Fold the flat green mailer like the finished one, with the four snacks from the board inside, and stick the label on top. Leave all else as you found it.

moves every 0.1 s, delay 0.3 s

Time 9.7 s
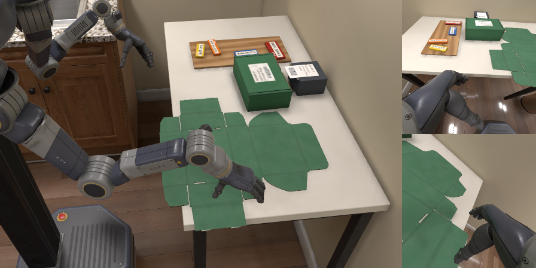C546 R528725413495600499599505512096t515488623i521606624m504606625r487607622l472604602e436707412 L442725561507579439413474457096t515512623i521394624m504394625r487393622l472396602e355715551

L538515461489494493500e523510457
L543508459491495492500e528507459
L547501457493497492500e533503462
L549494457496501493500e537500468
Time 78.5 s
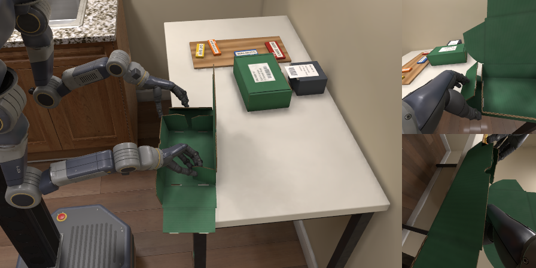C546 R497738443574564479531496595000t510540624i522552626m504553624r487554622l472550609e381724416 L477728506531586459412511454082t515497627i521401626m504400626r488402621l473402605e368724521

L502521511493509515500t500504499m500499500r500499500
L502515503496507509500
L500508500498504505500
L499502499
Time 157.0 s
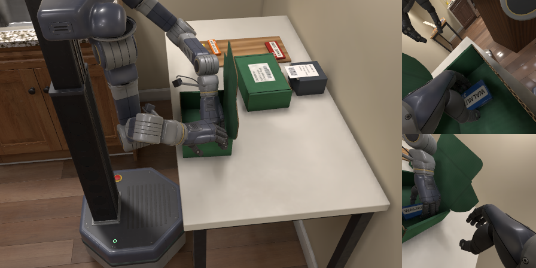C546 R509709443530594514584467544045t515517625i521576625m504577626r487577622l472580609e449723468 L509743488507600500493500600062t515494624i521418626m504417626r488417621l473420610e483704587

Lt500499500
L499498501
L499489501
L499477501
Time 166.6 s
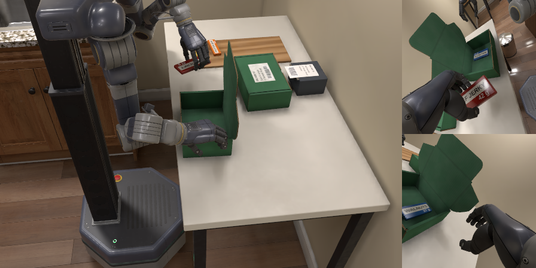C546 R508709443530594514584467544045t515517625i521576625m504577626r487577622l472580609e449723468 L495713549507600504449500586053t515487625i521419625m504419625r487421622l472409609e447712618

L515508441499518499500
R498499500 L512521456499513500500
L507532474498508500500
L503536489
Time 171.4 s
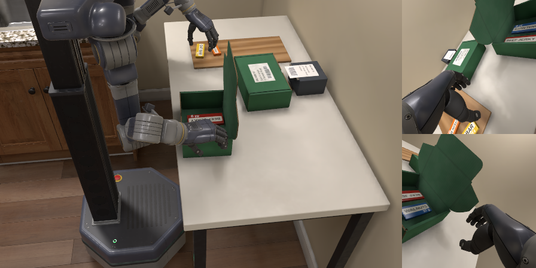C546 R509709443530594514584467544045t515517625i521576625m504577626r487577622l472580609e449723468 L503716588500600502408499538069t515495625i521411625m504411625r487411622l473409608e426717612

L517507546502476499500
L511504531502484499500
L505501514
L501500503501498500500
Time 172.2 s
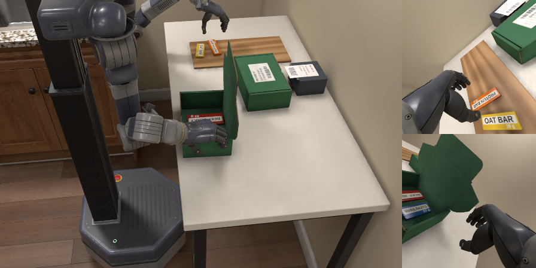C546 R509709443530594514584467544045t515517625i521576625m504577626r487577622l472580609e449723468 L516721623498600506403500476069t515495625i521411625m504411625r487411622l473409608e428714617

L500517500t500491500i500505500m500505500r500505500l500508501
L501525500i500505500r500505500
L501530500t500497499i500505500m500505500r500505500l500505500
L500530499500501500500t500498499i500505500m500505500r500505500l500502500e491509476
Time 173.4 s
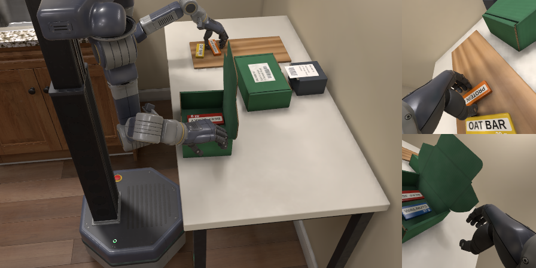C546 R509709443530594514584467544045t515517625i521576625m504577626r487577622l472580609e449723468 L517741623498600506403500477046t515482624i521422625m504420625r488420622l473418609e423721600

Lt500495500i500505500m500505500r500505500l500504500
Lt500495500i500505500r500505500l500504500
Lt500496500i500505500m500505500r500505500l500504500
Lt500496500i500505500m500505500r500505500l500504500
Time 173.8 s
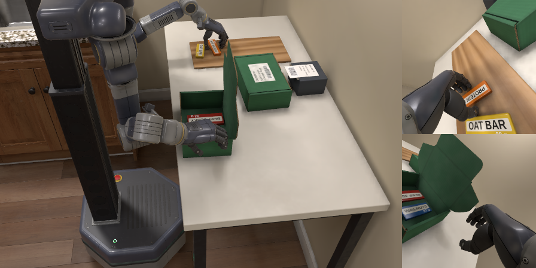C546 R509709443530594514584467544045t515517625i521576625m504577626r487577622l472580609e449723468 L517741623498600506403500477046t515484624i521423625m504422625r488422622l473419609e423721600

Li500505500m500505500r500505500l500504500
Lt500496500i500505500m500505500r500505500l500504500
Lt500496500i500505500m500504500r500505500l500504500
Lt500501500i501500500m500505500r500505500l500504500
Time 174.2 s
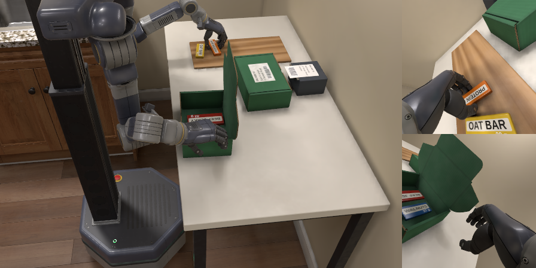C546 R509709443530594514584467544045t515517625i521576625m504577626r487577622l472580609e449723468 L517741623498600506403500477035t515479624i521429625m504429625r488428622l473425609e423721600

Lt500497499i500502499m500500499r500505500l500507500
Lt500491499i500504499r500501500
Lt500490498m500499500r500501500
Lm500501500
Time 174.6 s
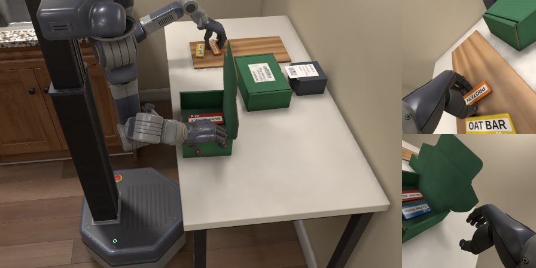C546 R509709443530594514584467544045t515517625i521576625m504577626r487577622l472580609e449723468 L517741623498600506403500477032t516479625i521432626m504433625r487434622l473430609e423721600

Li500505499r500502499
Lt499493499
hold
hold
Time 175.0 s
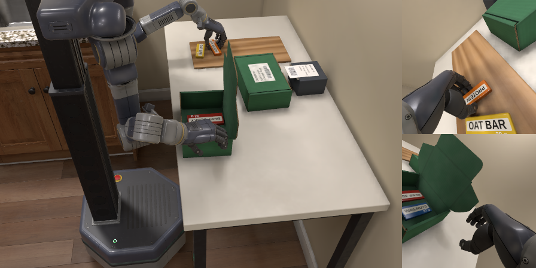C546 R508709443530594514584467544045t515517625i521576625m504577626r487577622l472580609e449723468 L517741623498600506403500477031t516477624i521432626m504432625r487433622l473435609e423721600

L499488500
L498475499
L497460496500502499500
L494452488500507499500e510486537
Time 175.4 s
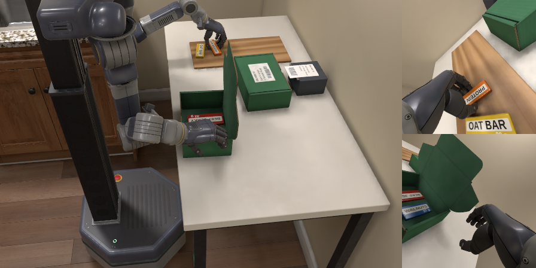C546 R509709443530594514584467544045t515517625i521576625m504577626r487577622l472580609e449723468 L517740623498600506403499477031t516478624i521432625m504432625r487434622l473435609e423721600

L485461467500517500500e504491523
L477476448500526500500e496499502
L473485438500531500500e493503490
L471490434500534500500e494504489
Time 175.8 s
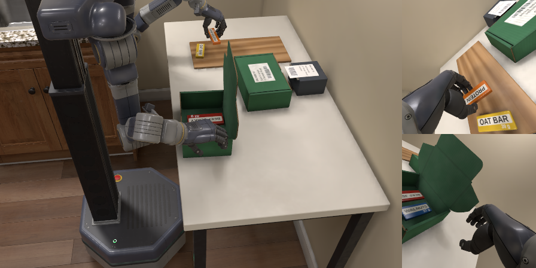C546 R509709443530594514584467544045t515517625i521576625m504577626r487577622l472580609e449723468 L515723619499600507401500485031t515478624i521432625m504432625r487434622l473435609e426717612

L471492433500534500500e497503492
L471493434499534501500
L473493434499534501500
L476494434499533500500e524497510
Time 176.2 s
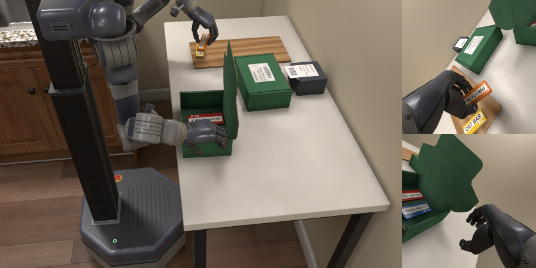C546 R508709443530594514584467544045t515517625i521576625m504577626r487577622l472580609e449723468 L504717591503600507405500532031t515478625i521432625m504432625r487434622l473435609e424717610

L485496437499527500500e540488525
L496498441499521500500e558477533
L504499443499518500500e566479516
L509499444499515500500e563486493
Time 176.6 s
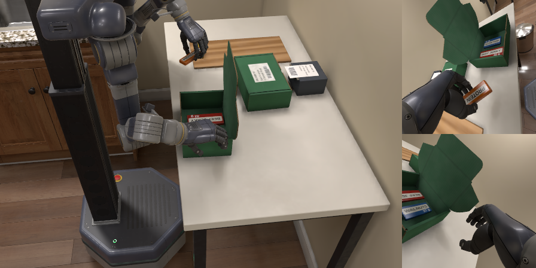C546 R509709443530594514584467544045t515517625i521576625m504577626r487577622l472580609e449723468 L493714563505600505432500573031t515478624i521432625m504432625r487434622l473435609e429717612

L511500444499513500500e558488480
L513501439499514500500e557485472
L515501432499516500500e557481464
L516501429499516499500e552478457
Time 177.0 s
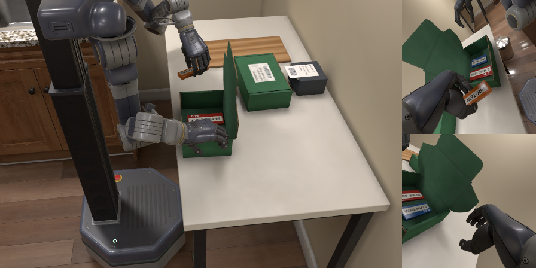C546 R509709443530594513584467544045t515517625i521576625m504577626r487577622l472580609e449723468 L496713538506600504453499588031t515478625i521432625m504432625r487434622l473435609e456709618

L516502430499516499500e543478454
L514508436498515499500e531482456
L512515444498513500500
L508526464498509500500
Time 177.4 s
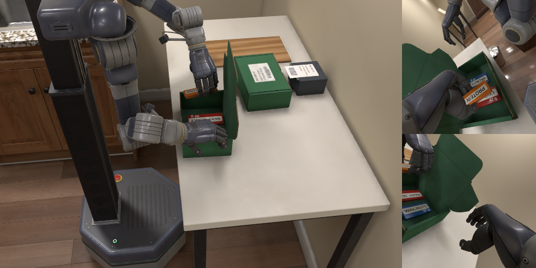C546 R509709443530594513584467544045t515517625i521576625m504577626r487577622l472580609e449723468 L503714509506600503475499597031t515478625i521432625m504432625r487434622l473435609e482700603

L504535484499504499500
L502539496
L500538500
L500531501
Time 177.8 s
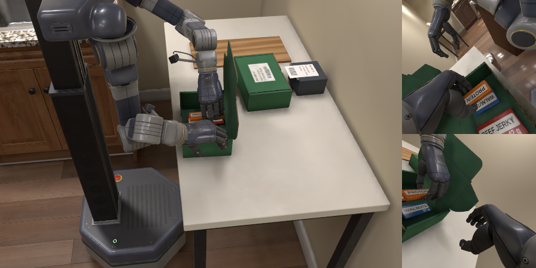C546 R509709442530594514584467544045t515517625i521576625m504577626r487577622l472580609e449723468 L507722488506600501492499600031t515478625i521432625m504432625r487434622l473435609e491695587

L499522501
L499512501
hold
hold
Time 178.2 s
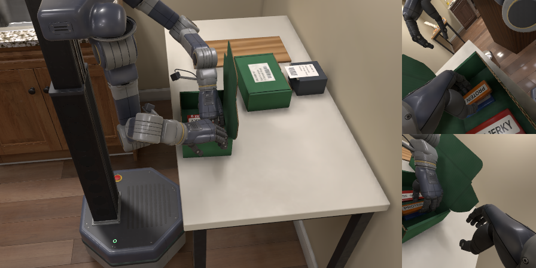C546 R509709443530594514584467544045t515517625i521576625m504577626r487577622l472580609e449723468 L508737488507600501492500600031t515478625i521432625m504432625r487434622l473435609e486701587

hold
hold
Lt499494499i500503499r501501500
Lt499498500i500501500m500501500r500501500
Lt500501500i500499500m500499500r500499500l500499500
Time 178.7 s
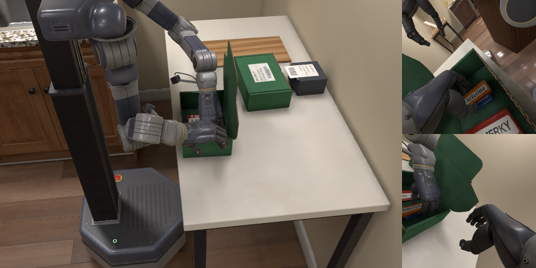C546 R509709443530594514584467544045t515517625i521576625m504577626r487577622l472580609e449723468 L508739488507600501492500600031t515478625i521432625m504432625r487434622l473435609e484702587

Lt500502500i500498500m500498500r500498500l500498500
Lt500503500i500497500m500496500r500497500l500496500
Lt500504500i500496500m500495500r500496500l500495500
Lt500504500i500493500m500494500r500491500l500488500
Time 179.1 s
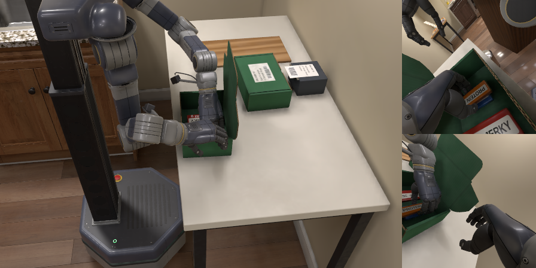C546 R509709443530594514584467544045t515517625i521576625m504577626r487577622l472580609e449723468 L508739488507600501492500600033t515479625i521431626m504431625r487433622l473434609e484702587

Lm500495500
hold
hold
hold
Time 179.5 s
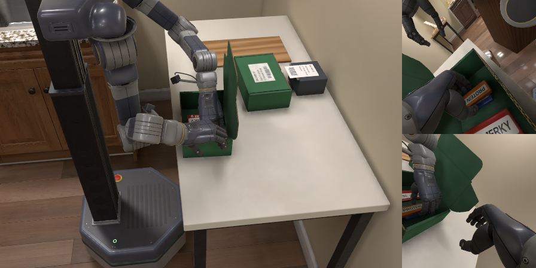C546 R509709443530594514584467544045t515517625i521576625m504577626r487577622l472580609e449723468 L508739488507600501492500600043t515483625i521425626m504425625r487425622l473425610e484702587

hold
L499499501
L499491501
L499481500e508491500
L499470500e512486499
L499461501e514484497
L499456501e516483496
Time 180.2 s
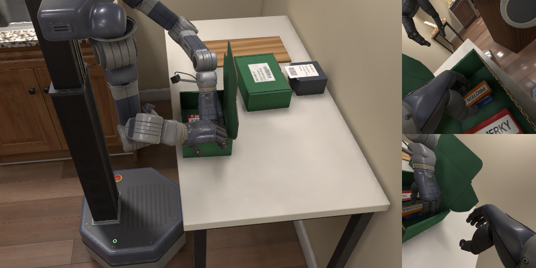C546 R509709443530594514584467544045t515517625i521576625m504577626r487577622l472580609e449723468 L508738488507600501492500600046t515484625i521423626m504423625r487422622l473421609e485702587

L498458502e515482496
L496473513500498500500
L494489528499495501500
L491497546499492502500
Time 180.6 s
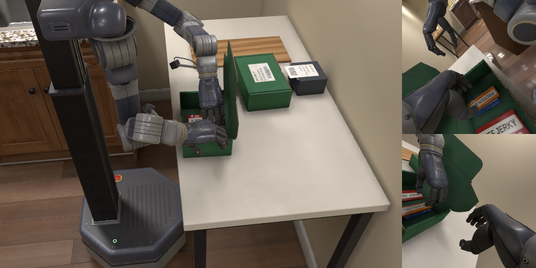C546 R509709443530594514584467544045t515517625i521576625m504577626r487577622l472580609e449723468 L508722488507600501492500600046t515484625i521423626m504423625r487422622l473421609e491695586

L488497559500490502500e473518544
L486497565500489502500e465518545
L486497565500488502500e458519542
L486497565500488502500e452518537
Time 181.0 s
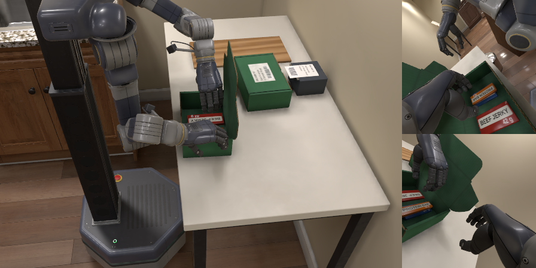C546 R509709443530594514584467544045t515517625i521576625m504577626r487577622l472580609e449723468 L506715499506600500485501599046t515484625i521423626m504423625r487422622l473421609e488697594

L487497565500488502500e446516532
L487497565501488502500e442513525
L488497565501488502500e440511518
L491500566501485502500e439510509
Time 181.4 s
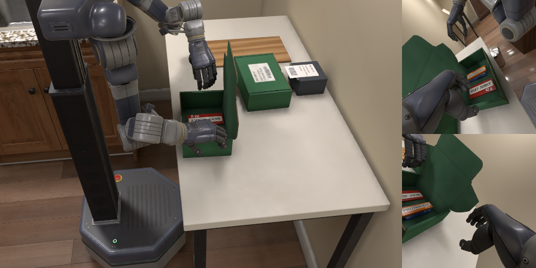C546 R509709443530594514584467544045t515517625i521576625m504577626r487577622l472580609e449724468 L500713528503600500467502594046t515484625i521423626m504423625r487422622l473421609e469705613

L495503566501480501500e440509500
L501506565502475501500e446509491
L506509565502471500500e456508484
L508510565503469499500e465507481
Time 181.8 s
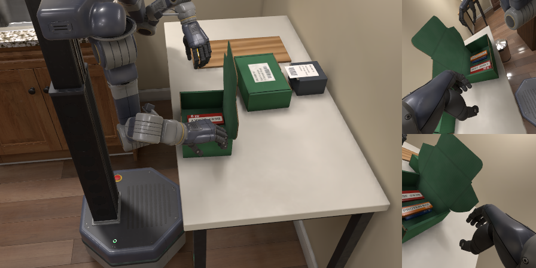C546 R508709443530594514584467544045t515517625i521576625m504577626r487577622l472580609e449723468 L495712556501600500448501586046t515484625i521423626m504423625r487422622l473421609e441711621

L509510565503468499500e474505482
L509511565503468499500
L509511564503469500500
L508508553502474499500e501506487
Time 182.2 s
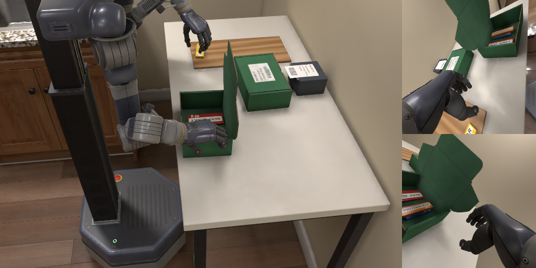C546 R508709443530594514584467544045t515517625i521576625m504577626r487577622l472580609e449724468 L497716585502600502418500557046t515484625i521423626m504423625r487422622l473421609e421715614

L505506539502481499500e509509481
L503504522502489500500e508506486
Le504502495
L499500501
